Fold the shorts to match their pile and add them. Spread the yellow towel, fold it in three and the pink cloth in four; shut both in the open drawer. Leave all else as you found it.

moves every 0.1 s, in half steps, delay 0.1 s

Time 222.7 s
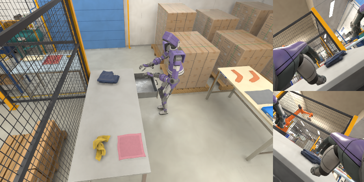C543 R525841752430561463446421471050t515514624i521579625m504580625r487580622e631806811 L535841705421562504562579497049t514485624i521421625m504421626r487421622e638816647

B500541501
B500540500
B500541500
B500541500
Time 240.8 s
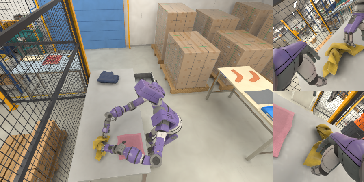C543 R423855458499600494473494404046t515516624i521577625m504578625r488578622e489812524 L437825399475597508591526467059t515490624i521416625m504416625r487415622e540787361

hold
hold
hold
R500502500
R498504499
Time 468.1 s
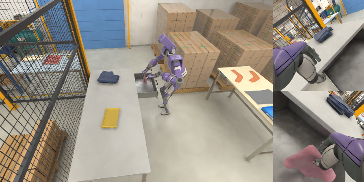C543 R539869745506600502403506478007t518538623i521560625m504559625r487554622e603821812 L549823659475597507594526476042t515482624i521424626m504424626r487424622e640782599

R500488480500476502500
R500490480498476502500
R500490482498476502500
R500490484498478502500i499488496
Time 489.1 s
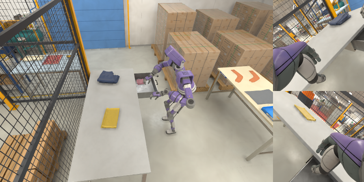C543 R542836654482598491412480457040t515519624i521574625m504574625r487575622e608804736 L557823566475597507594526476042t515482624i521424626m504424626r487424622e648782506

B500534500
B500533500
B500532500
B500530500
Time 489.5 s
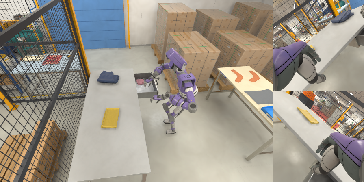C543 R543836640482598491412480457040t515519624i521574625m504574625r487575622e609804721 L558823551475597507594526476042t515482624i521424626m504424626r487424622e649782491

B500528500
B501525500
B501524500
B500522500
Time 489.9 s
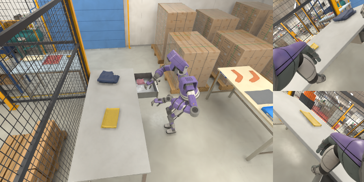C543 R544836627482598491412480457040t515519624i521574625m504574625r487575622e610804708 L560823538475597507594526476042t515482624i521424626m504424626r487424622e650782479

B500520500
B500517500
B500515500
B500512500
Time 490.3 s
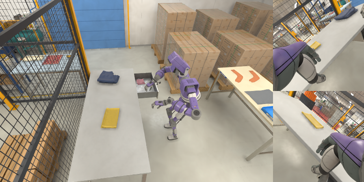C543 R545836619482598491412480457040t515519624i521574625m504574625r487575622e611804700 L560823530475597507594526476042t515482624i521424626m504424626r487424622e651782470

B500510500
B500507500
B500505500
hold
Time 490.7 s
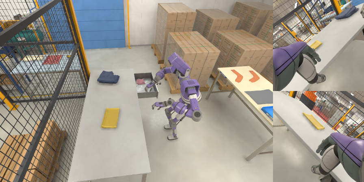C543 R545836614482598491412480457040t515519624i521574625m504574625r487575622e612804695 L561823525475597507594526476042t515482624i521424626m504424626r487424622e651782466

B503502500
B508507500
B515513500
B521519500
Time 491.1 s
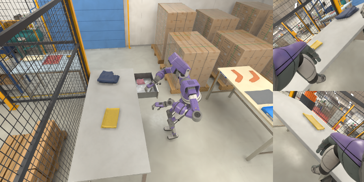C543 R544836613482598491412480457040t515519624i521574625m504574625r487575622e610804693 L560823524475597506594526476042t515482624i521424626m504424626r487424622e650782464

B527524500
B532529500
B535532500
B538533500
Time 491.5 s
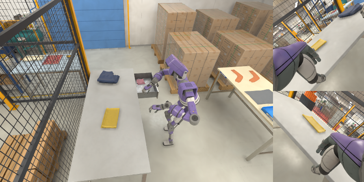C543 R534836602482598491412480457040t515519624i521574625m504574625r487575622e600804682 L549823513475597506594526476042t515482624i521424626m504424626r487424622e640782453

B540535500
B540535500
B539535500
B536532501
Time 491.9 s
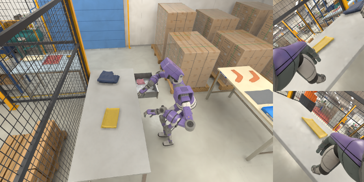C543 R518836585482598491412480457040t515519624i521574625m504574625r487575622e584804665 L534823496475597507594526476042t515482624i521424626m504424626r487424622e624782436

B532529501
B528525500
B525522499
B519517500
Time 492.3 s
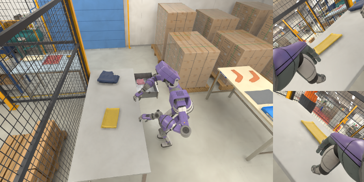C543 R505836570482598491412480456040t515519624i521574625m504574625r487575622e571804651 L520823481475597507594525476042t515482624i521424626m504424626r487424622e611782421

B512511500
hold
hold
hold
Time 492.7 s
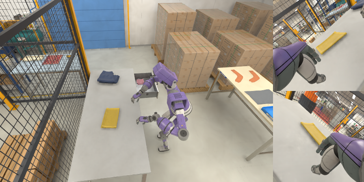C543 R499836564482598491412480457040t515519624i521574625m504574625r487575622e566804645 L515823475476597507594525476042t515482624i521424626m504424626r487424622e606782416

hold
hold
hold
hold
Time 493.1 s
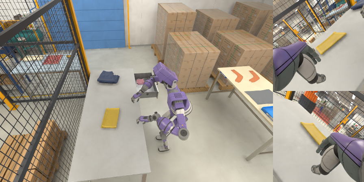C543 R500836565482598491412480457040t515519624i521574625m504574625r487575622e566804645 L515823476475597507594525476042t515482624i521424626m504424626r487424622e606782416

R494500497500502500500t500499500i500501500m500501500r500501500 L492500503t500501500
R485500492t500497500i500504500m500503500r500503500 L481500504500498500500t500502500i500498500m500498500r500498500
R475500489500504500500m500503500 L469502507t500503500i500497500m500497500r500497500
R469500487500506498500t500497500m500503500r500503500 L459504512500498498500t500502500i500498500m500498500r500498500
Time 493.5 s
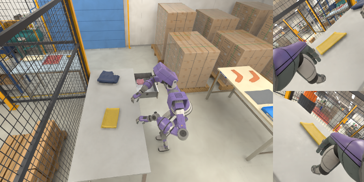C543 R498836564482598491412480457042t515518624i521575625m504576625r487576622e565805644 L513823476475597507594526477043t515482624i521424626m504424626r487424622e604786417

R464502482500508498500t500495500i500504500m500504500r500505500 L448504517498496498500t500505500i500496500m500496500r500495500
R458502482502508500500t500497500i500502500m500503500r500503500 L444506518t500502500i500498500m500498500r500498500
R454504481502508500500t500495500i500505500m500505500r500505500 L442508520500498498500t500506500i500494500m500494500r500494500
R456504481500510498500t500498500i500502500m500502500r500502500 L444508518500496498500t501502500i500498500m500498500r500499500
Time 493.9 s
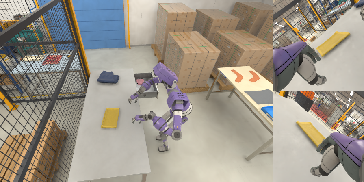C543 R490836560482598492409481462051t515513624i521580625m504580625r487581622e559809637 L503824479477597505595524479051t514486624i521420626m504420626r487419622e593799423

R458504482500510498500t500494500i500506500m500506500r500506500 L444512518t501506500i500494500m500494500r500494500
R458504482500510500500t500498500i500502500m500502500r500502500 L442514518498496498500t500502500i500498500m500498500r500498500
R456506481500508500500t500494500i500506500m500506500r500506500 L442516518498494498500t500506500i500494500m500494500r500494500
R457506484500508498500t500498500i500502500m500501500r500501500 L444516518t500503500i500498500m500498500r500498500
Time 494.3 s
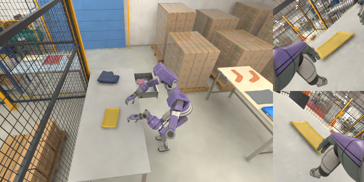C543 R481837556483598494407482469061t515509624i521585625m504585625r487586622e552812628 L490827483479598505596522481061t515491625i521415626m504415626r487414622e581806432

R457506484500510498500t500494500i500506500m500506500r500506500 L446518519500496498500t500506500i500495500m500495500r500495500
R457508484502510500500t500498500i500502500m500502500r500501500 L446520519500496498500t500503500r500497500
R457508484502508500500t500495500i500505500m500505500r500505500 L446522517500496498500t500504500i500496500m500496500r500496500
R459510484500508498500t500498500i500501500m500502500r501502500 L446522517500496498500t500503500i500497500m500497500r500497500
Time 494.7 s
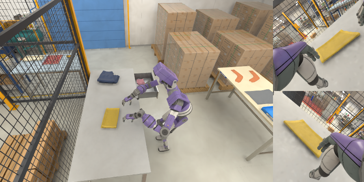C543 R471839553484599496405484475070t515504624i521590625m504590625r487590622e547813620 L478831487480598504597520484071t515496625i521410626m504410626r487410622e570810440

R459510484500510498500t500496500i500504500m500504500r501504500e475494467 L446522519498496498500t500503500i500497500m500497500r500497500
R459510486500510500500i500502500m500502500 L448524519498496498500t500503500m500497500r500497500
R459510486500508500500i500503500m500502500r500502500 L448524519500494498500
R461512486500508498500i500501500 L448526517500494498500
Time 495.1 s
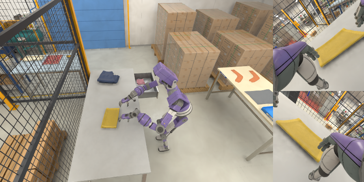C543 R462841550485599497403485481078t515500624i521593625m504593625r488594622e541812612 L467836491483598502598518487078t515500625i521407626m504406626r487406622e561811449

R461514488500510498500m500501500 L448528517500496498500
R461518488500510498500 L448528517498496498500
R461522488500508498500t501499500 L450530519498496498500
R465526490500508498500 L452532519500496498500
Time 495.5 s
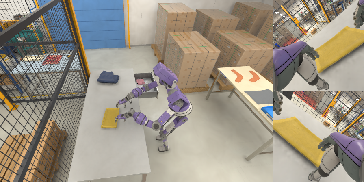C543 R454844547487599498402487488079t514500624i521594625m504594625r488595622e537811604 L455842495485599502598515490080t515501625i521406626m504405626r487405622e553810459

R467532491500508500500 L456536516500496498500
R469534491500508500500 L458538514498496496500
R471532491500508498500 L462538514498496496500
R475526493500506498500 L469532513500496498500
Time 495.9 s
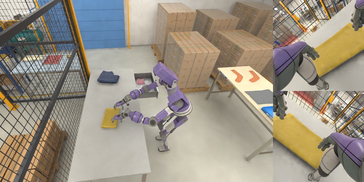C543 R446851545489599499401489494080t515499624i521594625m504594625r488595622e534810595 L445850499488599501599512493080t515501625i521406626m504405626r487405622e545808469

R482520496500504500500 L477526508
R488514497 L483518506500498500500
R494506497500502500500 L492508503
hold
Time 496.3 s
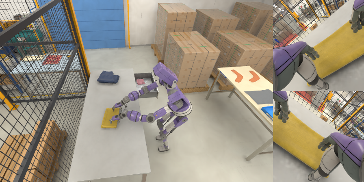C543 R442856544490599500401490497080t515499624i521594625m504594625r488595622e532808590 L440856501490599501599510495080t515501625i521406626m504405626r487405622e540804477

hold
hold
R500502502
R500506502 L500506500
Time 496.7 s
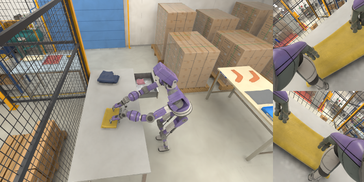C543 R442856543490599500401490498080t515499624i521594625m504594625r488595622e532808589 L440856501489599501599511495080t515501625i521406626m504405626r487405622e540804478

R500510500 L500510500
R500512500 L502512500
R500512500 L502512500
R500512500 L500512500
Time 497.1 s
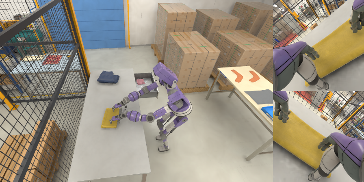C543 R442858544490599500401490498080t515499624i521594625m504594625r488595622e532808589 L440858501489599501599511495080t515501625i521406626m504405626r487405622e540804478

R500510500 L500512500
R500510500 L500510500
R500512500 L500512498
R500512500 L500512500
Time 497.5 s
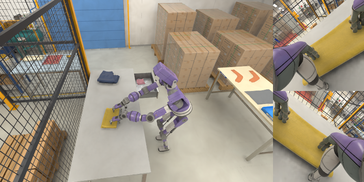C543 R442860544490599500401490498080t515499624i521594625m504594625r488595622e533809588 L440860501489599501599511495080t515501625i521406626m504405626r487405622e540805479

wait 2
R500500500 L500500500
Li500499499m500501499
R500502500500500500500
hold
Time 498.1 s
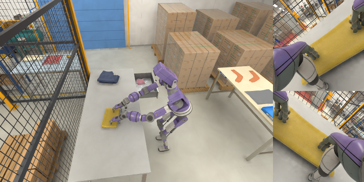C543 R442861544490599500401490498080t515499624i521594625m504595625r488595622e533809588 L440861501489599501599511495080t515501625i521406626m504405625r487405622e540805479

hold
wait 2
R504500500500498498500 L504502500500500498500m501501501
R506500501500498496500 L508500501498498496500
R512502503501496494500 L514500499499496492500
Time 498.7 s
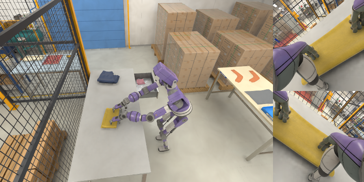C543 R442861544490599500401490497081t515499624i521595625m504595625r488595622e533809588 L440861501490599501599510495081t515501625i521405625m504405625r487405622e540805479

R518500504501494492500 L522502500501494490500
R528502505501494492500 L530502501501494494500i499501501m500501500
R534502503500496496500 L538504502
R538504504500496498500 L542504504500496498500m499501500
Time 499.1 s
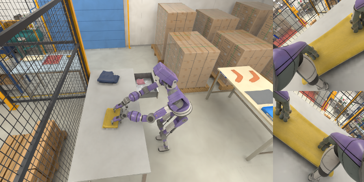C543 R446861544494600500400494494081t515499624i521595625m504595625r488595622e534810591 L445861501494600500600506499081t515501625i521405625m505405625r487405622e543807477

R538504506500496498500 L542504504i500502500m499502500
R538504506i499498500m500498500 L542506504500496498500
R540504504500498498500 L542506502498496498500
R540504504500496498500 L544504503500496498500i500502500
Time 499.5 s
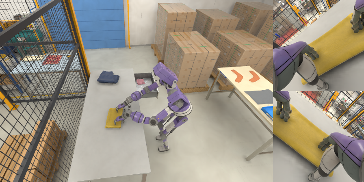C543 R454861545494600500401494491081t515499624i521596625m504595625r488595622e539815597 L453861502494600500600506501081t515501625i521405625m504405625r487405622e550814472

R540504506500496498500 L544504505500496498500
R538504506i500498501m500498501 L542504504
R538506506500498498500i500497501 L542506504500498496500
R538504506 L542506504500498496500m501502501
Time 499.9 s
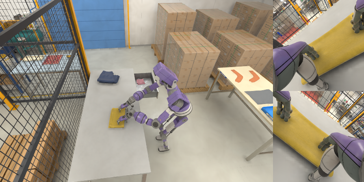C543 R463861546494600500401494489081t515499624i521595625m504595625r488595622e544818602 L462861503494600500600506504081t515501625i521406625m504405625r487405622e556818469

R540504506500498498500 L542506504498498498500
R540506506500496498500 L544506505500496498500
R540506506 L544506505i500501501m500503500
R538504504 L542506502
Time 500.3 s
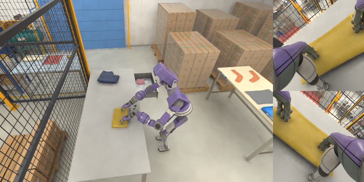C543 R471861547494600499401494486081t515499624i521595626m504595626r488595622e548821607 L471861504494600499600506506081t515501625i521406625m504405626r487405622e563822466

R538506504500498498500m500498500 L542506502498498498500
R540506506i500497500 L544506505i500502500
R542506506 L544506505500498496500
R540506506500498496500 L544506505500498496500m500503500
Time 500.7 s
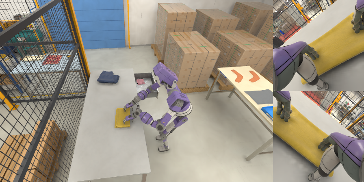C543 R479861548493600499401493485080t515499624i521594626m504594625r488595622e553823611 L480861505494600499600506507081t515501625i521406626m504405625r487405622e569825464

R538506506 L544506505
R540506506 L544506505
R542506506i500498500 L544506505500498498500
R540506506m500499500 L542506504
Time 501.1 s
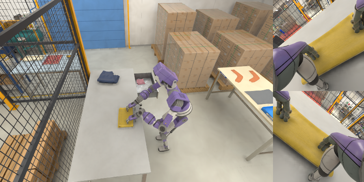C543 R487861549494600499401494484080t515499624i521594625m504594625r488595622e558824615 L489861506494600499599506508080t515501625i521406626m504406625r487405622e575827462

R540506506500498498500 L542506504
R540506506 L544506505m499502500
R540506506 L544506505500498496500i499502500
R540506506 L544506505
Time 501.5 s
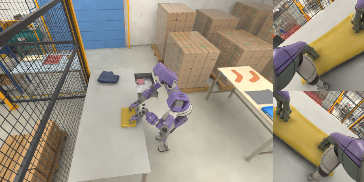C543 R496862550494600498402493483081t515499624i521595625m504595625r488595622e564825618 L498861507494600500599506509080t515501625i521406626m504406625r487405622e582829460

R542506506 L544506505i499501500
R542506506 L544506505
R538506506502500496500i500498501 L544506505m500502500
R538506506 L542506502
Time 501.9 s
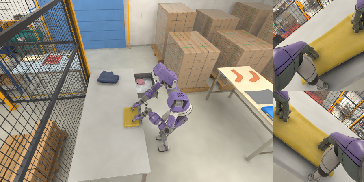C543 R504862551494600498402493483081t515499624i521595625m504595625r488595622e569826621 L507861508494600500599506510080t515501625i521406625m504406625r487405622e588830459

R540506506 L542506504
R540506506500500498500 L544506505498498498500
R542506506i500497500 L544506505
R540506506m500497500r499500499 L544506505
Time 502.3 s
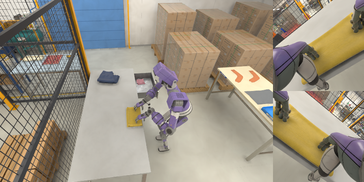C543 R512862552494600499402494482081t515499624i521595626m504595625r488595622e574826624 L516861509494600499599506510081t515501625i521406625m504406625r487405622e595831458

R538506506i499497500 L542506502
R536506506 L538506502
R532506505 L534506503
R525506507r500501500 L528506503m500503501
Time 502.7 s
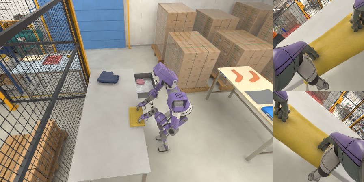C543 R520862553494600499402493482080t515499624i521594625m504594625r487595621e579826626 L525861510494600499599506510081t515501625i521405625m504405625r487405622e601831457

R517504506m499498501 L520504502i500502500
R510506503 L512506499
Rr500500501 L504506498
hold
